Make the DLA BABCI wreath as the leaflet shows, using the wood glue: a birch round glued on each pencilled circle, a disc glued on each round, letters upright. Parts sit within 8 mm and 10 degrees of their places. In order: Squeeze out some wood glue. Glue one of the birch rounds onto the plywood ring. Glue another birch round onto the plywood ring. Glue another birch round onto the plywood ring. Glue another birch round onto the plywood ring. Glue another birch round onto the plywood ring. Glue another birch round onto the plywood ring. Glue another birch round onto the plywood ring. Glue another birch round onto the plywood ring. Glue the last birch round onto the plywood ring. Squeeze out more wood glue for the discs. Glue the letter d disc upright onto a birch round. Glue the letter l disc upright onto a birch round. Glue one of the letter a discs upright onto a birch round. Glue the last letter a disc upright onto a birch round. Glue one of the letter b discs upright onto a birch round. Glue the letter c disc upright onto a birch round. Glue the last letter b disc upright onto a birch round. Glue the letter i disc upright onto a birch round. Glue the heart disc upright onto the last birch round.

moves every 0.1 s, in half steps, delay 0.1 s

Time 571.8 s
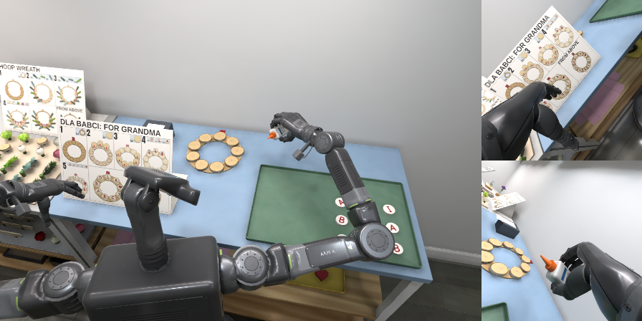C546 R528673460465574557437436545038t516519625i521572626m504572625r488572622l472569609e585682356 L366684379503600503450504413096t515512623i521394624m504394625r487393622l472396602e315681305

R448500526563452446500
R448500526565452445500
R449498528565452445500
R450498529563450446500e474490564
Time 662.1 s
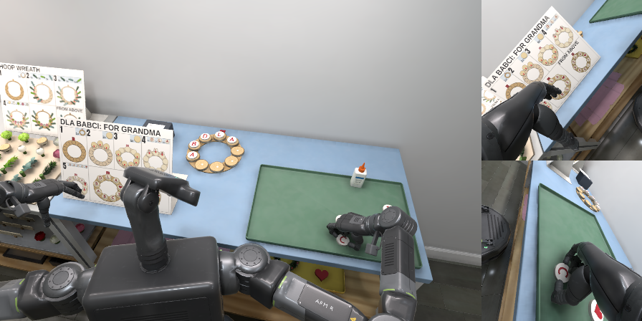C546 R581721376500600500423500564022t517521607i517571608m506544570r490540562l479539556e575675292 L366684379503600504450504413096t515512623i521394624m504394625r487393622l472396602e315680305

Ri501493498m500500497r500500497l500500498
hold
R498488501m500500497r500501497l500501498
R498472501500498500500
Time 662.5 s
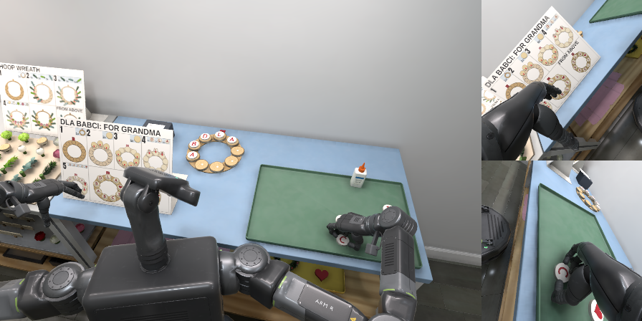C546 R581720376500600500423500564022t516521607i517571608m506544566r491540559l479540554e575675292 L366684379503600504450504413096t515512623i521394624m504394625r487393622l472396602e315680305

R486450511500496500500m500500497l500501498
R468438525500492500500m500501498r499501499
R435450551500484500500
R407474573500476500500r499501499l500501499
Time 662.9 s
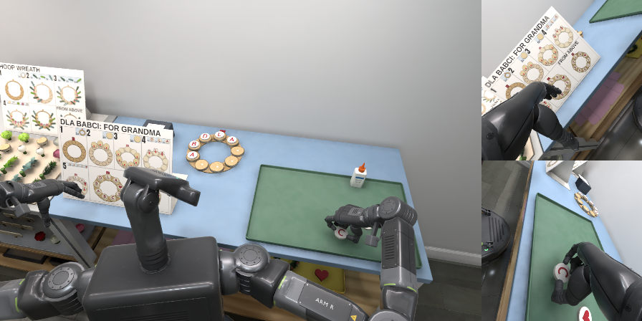C546 R577711379500600500421500561022t516521607i517571608m506545563r490541557l478541552e576673294 L366684379502600504450504413096t515512623i521394624m504394625r487393622l472396602e315680305

R386494589500472500500
R377500594500472500500
R375500594500474500500r500502499
R376500592501476502500
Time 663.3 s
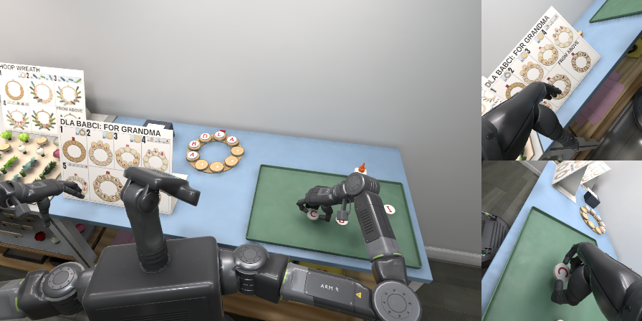C546 R555710395500600499411501546022t516521607i517571608m506545563r490542556l478542551e583673310 L366684379502600504450504413096t515512623i521394624m504394625r487393622l472396602e315680305

R376498592501478502500
R376498592501482502500
R378498591502486499500
R379498593503488501500
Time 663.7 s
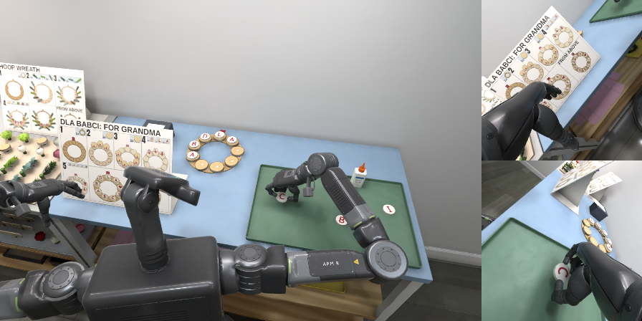C546 R531710413500600499406500533022t516521607i517571608m506545563r490543555l478542551e588678338 L366684379502600504450504413096t515512623i521394624m504394625r487393622l472396602e315680305

R378498591501492502500e461550662
R376498592501494502500
R376498592502496499500
R380500590502496499500
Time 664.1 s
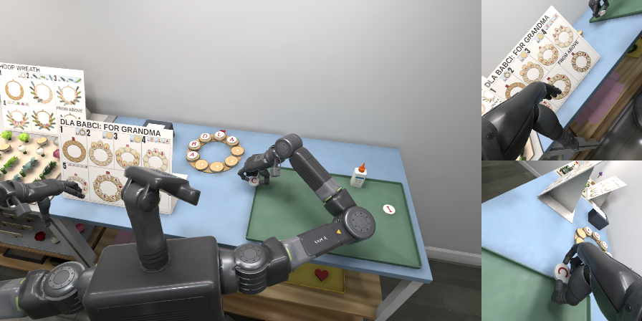C546 R504710433500600499404500527022t516521607i517571608m506545563r490543555l478542551e576690377 L366684379502600503450504413096t515512623i521394624m504394625r487393622l472396602e315681305

R383502588
R390504581503498501500
R407504570
R423504558
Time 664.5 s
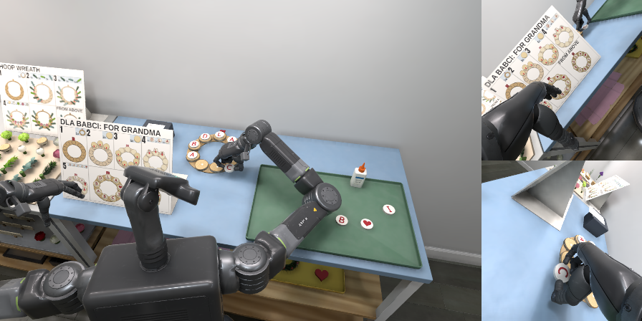C546 R484710447500600499403500525022t516521607i517571608m506545563r490543555l478542551e562692395 L366684379503600503450504413096t515512623i521394624m504394625r487393622l472396602e315681305

R447504543
R464502530e466492524
R484500515
hold
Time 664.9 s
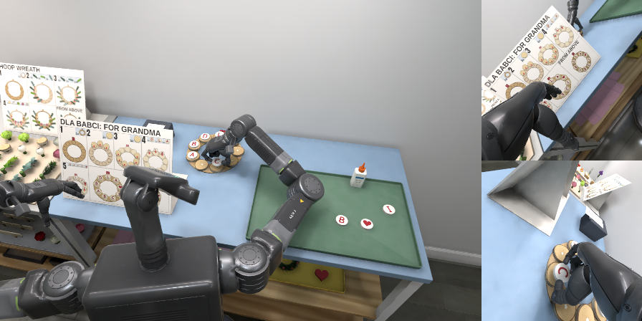C546 R473711455500600499403500525022t516521607i517571608m506545563r490543555l478542551e551692404 L366684379503600503450504413096t515512623i521394624m504394625r487393622l472396602e315681305

hold
hold
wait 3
R502498496
R504498495
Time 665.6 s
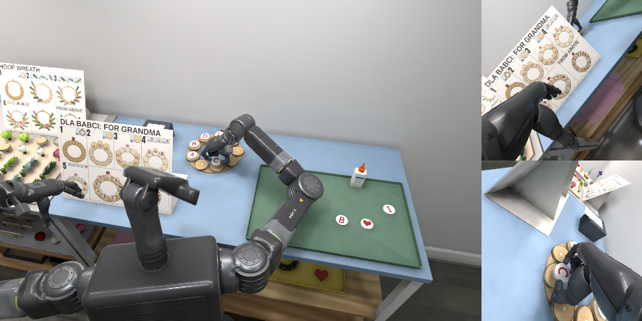C546 R473711456500600500403500525022t516521607i517571608m506545563r490543555l478542551e550691404 L366684379503600503450504413096t515512623i521394624m504394625r487393622l472396602e315680304

hold
hold
hold
R501504497
